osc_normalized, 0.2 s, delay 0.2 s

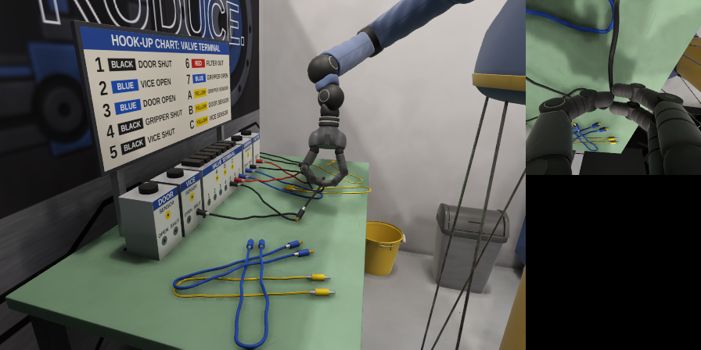R 460 -302 930, 8 28 -96, -97 26 0, 0, tips 0 -12 159, 15 7 161, -15 4 159. Base. Camera 673 596 1287, -3 -94 -33, -100 3 0

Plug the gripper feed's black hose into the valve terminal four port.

[0.010, -0.028, -0.141, -0.193, 0.053, -0.003, 1.00, 0.000, 0.000, 0.000, 0.000, 0.000, 0.000, 0.000, 0.000, 0.000, -0.001, -0.001, -0.002]
